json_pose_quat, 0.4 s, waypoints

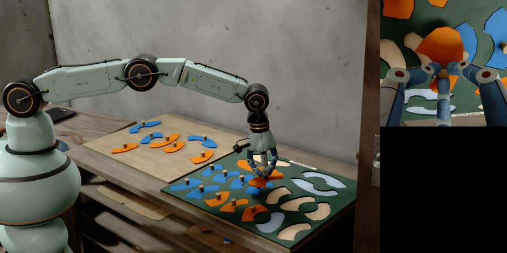R 463 -552 83, 6 -5 -100, 69 72 1, 11, tips 0 -13 146, 11 7 146, -13 7 146. Base. Camera -696 -1478 817, 63 69 -36, 72 -69 -6
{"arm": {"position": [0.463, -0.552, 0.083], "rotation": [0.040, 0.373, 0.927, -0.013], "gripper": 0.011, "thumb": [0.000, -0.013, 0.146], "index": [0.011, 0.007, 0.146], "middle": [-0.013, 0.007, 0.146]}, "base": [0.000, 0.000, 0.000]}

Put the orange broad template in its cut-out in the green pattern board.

{"arm": {"gripper": 0.000, "thumb": [0.000, -0.003, 0.140], "index": [-0.001, -0.001, 0.138], "middle": [0.000, 0.000, 0.138]}, "base": [-0.002, -0.025, 0.003]}
